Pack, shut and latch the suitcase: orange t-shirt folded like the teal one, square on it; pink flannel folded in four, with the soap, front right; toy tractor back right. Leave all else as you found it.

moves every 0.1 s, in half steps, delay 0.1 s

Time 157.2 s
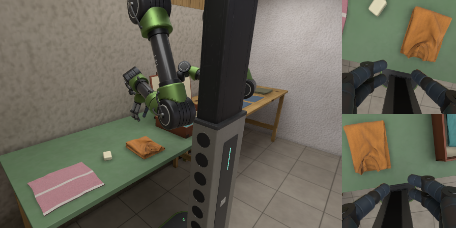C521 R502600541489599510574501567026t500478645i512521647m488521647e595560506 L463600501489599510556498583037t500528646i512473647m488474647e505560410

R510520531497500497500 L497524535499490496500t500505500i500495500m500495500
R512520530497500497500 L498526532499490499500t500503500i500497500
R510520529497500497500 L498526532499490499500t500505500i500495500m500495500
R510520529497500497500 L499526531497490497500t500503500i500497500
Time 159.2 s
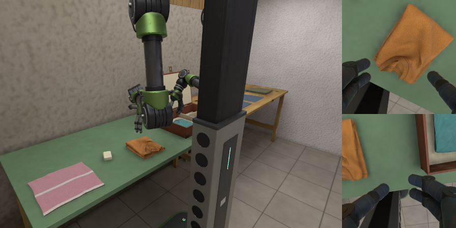C521 R510616563497600502574501567028t500477646i512522647m488522647e574566503 L461626526498600501527499596087t500553646i512448647m488449647e489569428

R508514517497500497500 L501534518499490499500t500504500i500496500m500495500
R509514516497500497500 L501534518500490497500t500505499i500495499m500495499
R508514514497500497500 L501534518500490497500m500496499
R508514514 L499534517500490497500t500505500i500495500m500495500
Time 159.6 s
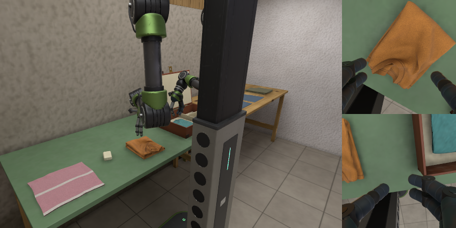C521 R512618566499600500574500567028t500477646i512522647m488522647e571567505 L461632530499600500521500598098t500558645i512443647m488443647e487569431

R508516514 L501534516499490499500t500504500i500496500m500496500
R509516513 L499534517500488500500m500497500
R509516513 L499534517500488500500t500504500i500496500m500496500
R509514513 L501534516500490500500t500504500i500496500m500496500
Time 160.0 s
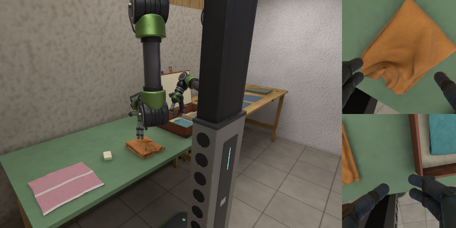C521 R513621569500600500574500567028t500477646i512522647m488522647e569568506 L461639533500600500515500599107t500563645i512439647m488439647e485570434

R508512512 L502536514500490500500t500505500i500495500m500495500
R507512510 L501540513501490501500i500496500m500496500
R507510507 L503544509500490500500t500504500i500496500m500496500
R504506504 L503548506500490500500i500497500m500497500
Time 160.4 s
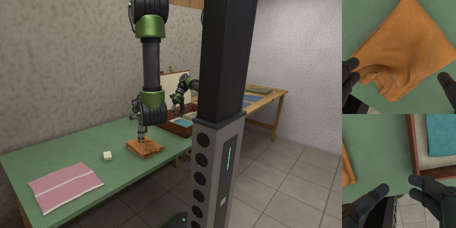C521 R514624571500600500574500567028t500477646i512522647m488522647e568568506 L461646535500600499509501600118t500568645i512433647m488433647e484570437

R503502503 L501552504
L500554500
R501500499 L501546499
L500532497
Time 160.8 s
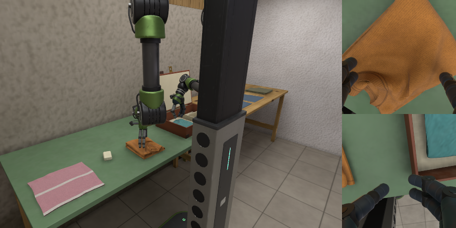C521 R514624571500600500574500567028t500477646i512522647m488522647e568568507 L461655536500600499506501600122t500570645i512431647m488431647e483571440

L501516499
hold
hold
hold
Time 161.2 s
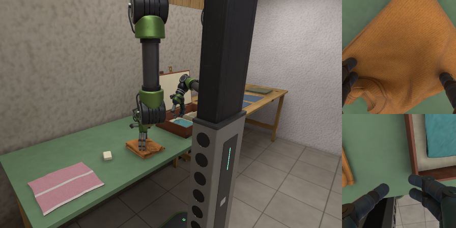C521 R514624571500600500574500567028t500477646i512522647m488522647e568568506 L461657536500600499506501600122t500570645i512431647m488431647e483571441

hold
hold
hold
R503498497 L501498499
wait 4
L501500499
L501502499
hold
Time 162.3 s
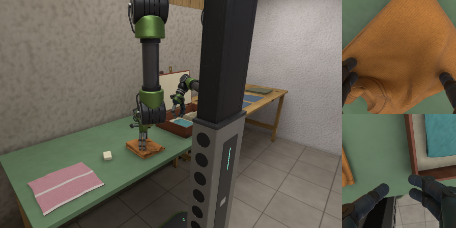C521 R515624571500600500574500567028t500477646i512522647m488522647e568568506 L461657536500600499506501600122t500570645i512431647m488431647e483571441

L501502499
L500502497
L500502497
hold
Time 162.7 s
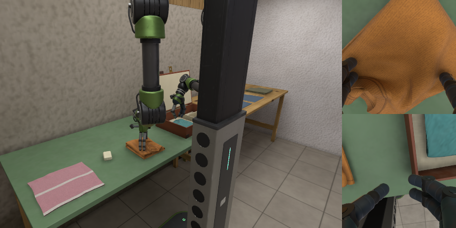C521 R515624571500600500574500567028t500477646i512522647m488522647e568568506 L461658536500600499506501600122t500570645i512431647m488431647e483571441

L501502499
hold
L500502500
L501502499
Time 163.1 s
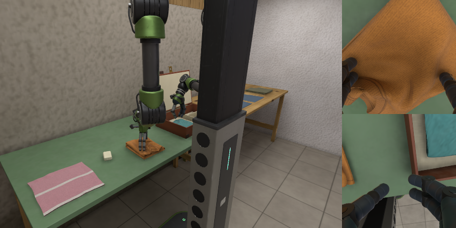C521 R515624571500600500574500567028t500477646i512522647m488522647e568568506 L461658536500600499506501600122t500570645i512431647m488431647e483571441

hold
hold
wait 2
L500502497
L499504499
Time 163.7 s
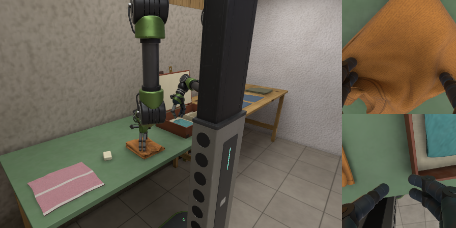C521 R515624571500600500574500567028t500477646i512522647m488522647e568568506 L461658536500600499506501600122t500570645i512431647m488431647e483571441

L500506500
L500506500
L501506499
L501504499
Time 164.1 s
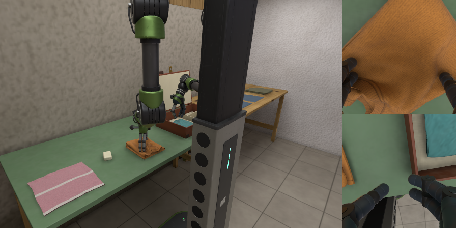C521 R515624571500600500574500567028t500477646i512522647m488522647e568568506 L461660536500600499506501600122t500570645i512431647m488431647e483571442

hold
L501502499
hold
hold
L501502499
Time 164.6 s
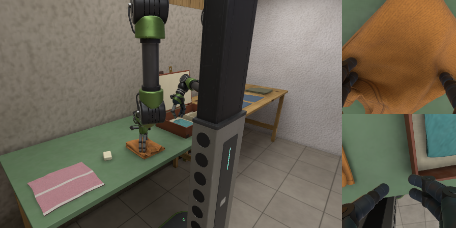C521 R515624571500600500574500567028t500477646i512522647m488522647e568568506 L461660536500600499506501600122t500570645i512431647m488431647e483571442

hold
L500504497
hold
hold
